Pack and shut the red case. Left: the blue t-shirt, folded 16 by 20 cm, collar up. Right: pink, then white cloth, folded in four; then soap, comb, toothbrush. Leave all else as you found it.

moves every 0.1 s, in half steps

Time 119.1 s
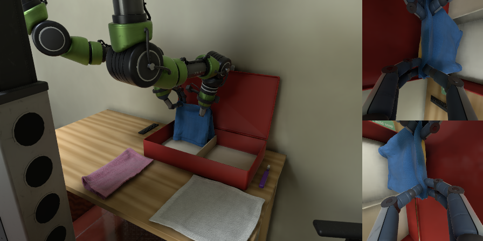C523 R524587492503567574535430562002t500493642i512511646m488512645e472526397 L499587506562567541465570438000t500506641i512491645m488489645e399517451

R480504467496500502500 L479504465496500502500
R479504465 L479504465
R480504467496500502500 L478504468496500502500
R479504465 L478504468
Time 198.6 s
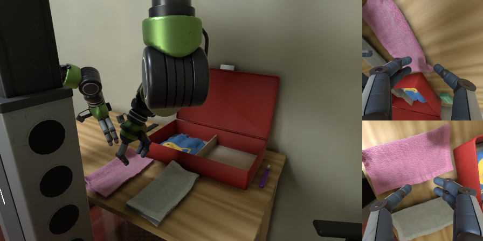C523 R461610432491596525565487575044t500469646i512530647m488530647e497524353 L435608460532594487461526588044t500531645i512470647m488470647e360510411

R494508502498492501500 L486502482512548504500
R494506502498492501500 L484502483513550505500
R494508502499494503500 L484500483512550504500
R493508503497494503500 L485500485512550504500
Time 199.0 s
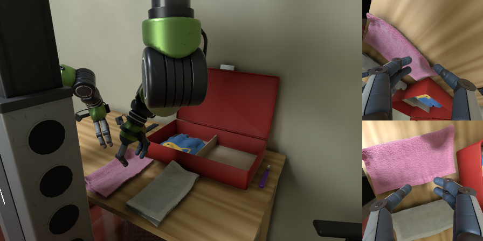C523 R460611433489597524562488577044t500469646i512530647m488530647e496524355 L432609458525596485486519597044t500531645i512470647m488470647e356508412

R493508503497494503500 L485500485512548504500
R493510503496492502500 L487502484512548504500
R494510500496492502500 L491504484510544504500
R493510503496492502500 L495506483509540501500
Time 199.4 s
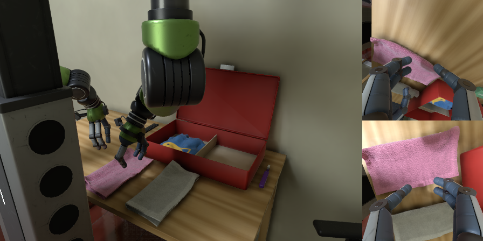C523 R459613433487597522559490580044t500469646i512530647m488530647e496524358 L430609455519597486513512598044t500531645i512470647m488470647e352506413

R493510503496492502500 L500510480506536500500
R493512503 L505514476503532497500
R493512503499494503500 L513520473503530497500
R493514503499494503500 L516524472502528495500
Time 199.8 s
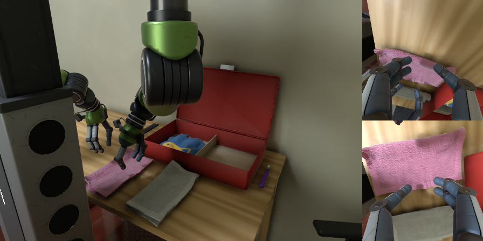C523 R457615433486597520556492582044t500469646i512530647m488530647e495525360 L430611452517597485531509595044t500531645i512470647m488470647e349506418

R493512503497492503500 L521526472502528495500
R494514502496492502500 L522528474502528495500
R494514502496492502500 L519528477503526497500
R494516502 L516528482503522497500
